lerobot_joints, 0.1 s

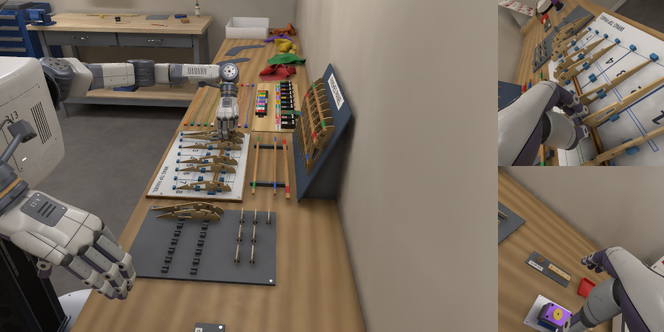R joints 79 88 -50 120 -96 84 -148, 450 -397 263, 0 -1 -100, 100 0 0, 96, tips 15 -12 123, 21 106 124, 4 106 125, -13 107 122, -28 104 102. L joints 59 65 -57 65 116 -90 -93, 521 447 38, 2 -5 -100, -1 100 -5, 0, tips 14 -40 123, 24 -53 124, 6 -53 125, -10 -43 56, -22 -42 51. Torso joints 666. Base. Camera 691 -707 646, -6 84 -54, 100 7 1
{"right_j1.pos": 79.5, "right_j2.pos": 87.5, "right_j3.pos": -50.1, "right_j4.pos": 120.4, "right_j5.pos": -95.9, "right_j6.pos": 84.4, "right_j7.pos": -147.7, "right_grip.pos": 100, "right_thumb_x.pos": 14.9, "right_thumb_y.pos": -12.0, "right_thumb_z.pos": 123.1, "right_index_x.pos": 21.1, "right_index_y.pos": 105.6, "right_index_z.pos": 124.2, "right_middle_x.pos": 3.9, "right_middle_y.pos": 106.3, "right_middle_z.pos": 125.3, "right_ring_x.pos": -12.5, "right_ring_y.pos": 106.7, "right_ring_z.pos": 121.6, "right_little_x.pos": -28.1, "right_little_y.pos": 104.4, "right_little_z.pos": 102.2, "left_j1.pos": 59.3, "left_j2.pos": 64.6, "left_j3.pos": -56.7, "left_j4.pos": 65.2, "left_j5.pos": 116.3, "left_j6.pos": -90.5, "left_j7.pos": -93.2, "left_grip.pos": 0, "left_thumb_x.pos": 14.0, "left_thumb_y.pos": -39.8, "left_thumb_z.pos": 123.4, "left_index_x.pos": 23.9, "left_index_y.pos": -53.1, "left_index_z.pos": 124.5, "left_middle_x.pos": 6.0, "left_middle_y.pos": -53.3, "left_middle_z.pos": 124.8, "left_ring_x.pos": -9.9, "left_ring_y.pos": -42.9, "left_ring_z.pos": 56.0, "left_little_x.pos": -21.8, "left_little_y.pos": -41.6, "left_little_z.pos": 51.2, "t1.pos": 666.5, "forward.pos": 0.0, "left.pos": 0.0, "turn_left.pos": 0.0}

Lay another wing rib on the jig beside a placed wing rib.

{"right_j1.pos": 79.5, "right_j2.pos": 87.5, "right_j3.pos": -50.1, "right_j4.pos": 120.4, "right_j5.pos": -95.8, "right_j6.pos": 84.4, "right_j7.pos": -147.7, "right_grip.pos": 100, "right_thumb_x.pos": 14.9, "right_thumb_y.pos": -12.0, "right_thumb_z.pos": 123.1, "right_index_x.pos": 21.1, "right_index_y.pos": 105.6, "right_index_z.pos": 124.2, "right_middle_x.pos": 3.9, "right_middle_y.pos": 106.3, "right_middle_z.pos": 125.3, "right_ring_x.pos": -12.6, "right_ring_y.pos": 106.7, "right_ring_z.pos": 121.6, "right_little_x.pos": -28.1, "right_little_y.pos": 104.4, "right_little_z.pos": 102.2, "left_j1.pos": 59.6, "left_j2.pos": 64.8, "left_j3.pos": -56.6, "left_j4.pos": 65.4, "left_j5.pos": 116.3, "left_j6.pos": -90.7, "left_j7.pos": -92.9, "left_grip.pos": 0, "left_thumb_x.pos": 14.9, "left_thumb_y.pos": -50.8, "left_thumb_z.pos": 119.4, "left_index_x.pos": 22.4, "left_index_y.pos": -48.4, "left_index_z.pos": 122.8, "left_middle_x.pos": 5.3, "left_middle_y.pos": -47.8, "left_middle_z.pos": 122.4, "left_ring_x.pos": -10.0, "left_ring_y.pos": -43.2, "left_ring_z.pos": 55.8, "left_little_x.pos": -21.2, "left_little_y.pos": -40.7, "left_little_z.pos": 51.9, "t1.pos": 666.5, "forward.pos": 0.0, "left.pos": 0.2, "turn_left.pos": 0.0}
